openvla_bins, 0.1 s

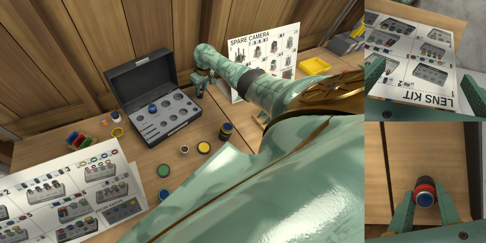R 93 -155 840, 1 57 82, -79 51 -35, 31. L -414 193 253, 0 58 81, -91 34 -24, 110. Base. Head -42 55. Camera 1445, 0 -57 -82

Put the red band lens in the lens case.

128 126 124 128 128 128 49 128 128 128 128 128 128 255 128 128 128 128 128
